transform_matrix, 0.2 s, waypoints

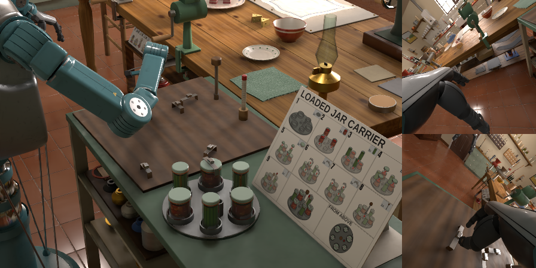R 500 -130 72, 0 0 -100, 46 89 0, 15, tips 15 26 124, 15 69 125, 6 43 74. L 435 333 137, 0 0 -100, -97 -23 0, 96, tips 15 12 123, 21 -106 124, 4 -106 125. Base. Camera -605 -1576 1036, 58 63 -52, 73 -68 -1
right matrix: -0.886 0.463 0.002 0.500 0.463 0.886 -0.002 -0.130 -0.002 -0.001 -1.000 0.072; gripper: 0.015; thumb: 0.015 0.026 0.124; index: 0.015 0.069 0.125; middle: 0.006 0.043 0.074
left matrix: 0.229 -0.973 0.001 0.435 -0.973 -0.229 -0.002 0.333 0.002 -0.001 -1.000 0.137; gripper: 0.096; thumb: 0.015 0.012 0.123; index: 0.021 -0.106 0.124; middle: 0.004 -0.106 0.125
base: 0.000 0.000 0.000

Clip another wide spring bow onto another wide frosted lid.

right matrix: -0.886 0.463 0.001 0.499 0.463 0.886 -0.001 -0.131 -0.002 -0.001 -1.000 0.053; gripper: 0.011; thumb: 0.016 0.029 0.123; index: 0.016 0.064 0.124
